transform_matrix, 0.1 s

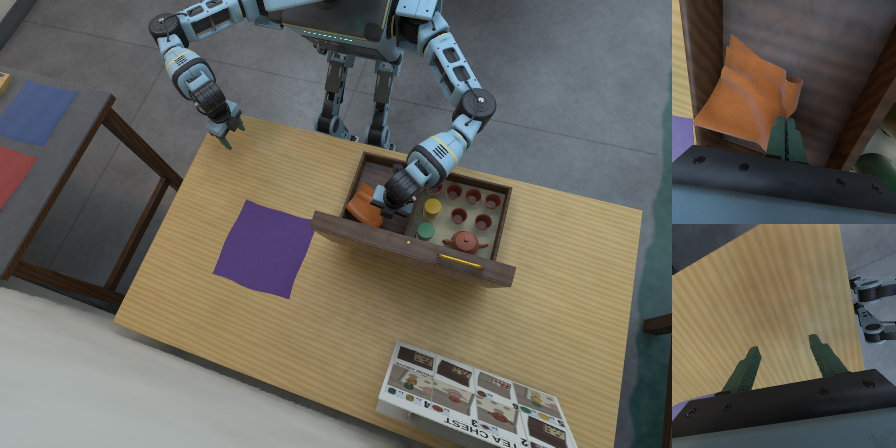R 515 -231 81, -1 0 -100, -99 17 1, 68. L 612 308 39, 0 -23 -97, 1 97 -23, 2. Base. Camera 1070 459 1222, -30 -22 -93, -33 94 -11
right matrix: -0.172 -0.985 -0.006 0.515 -0.985 0.172 0.004 -0.231 -0.003 0.007 -1.000 0.081; gripper: 0.068
left matrix: -1.000 0.010 0.002 0.612 0.009 0.972 -0.234 0.308 -0.005 -0.234 -0.972 0.039; gripper: 0.002
base: 0.000 0.000 0.000

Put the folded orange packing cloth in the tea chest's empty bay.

right matrix: -0.172 -0.985 -0.007 0.515 -0.985 0.172 0.004 -0.231 -0.003 0.007 -1.000 0.081
left matrix: -1.000 0.010 0.001 0.612 0.010 0.975 -0.223 0.324 -0.003 -0.223 -0.975 0.035; gripper: 0.001
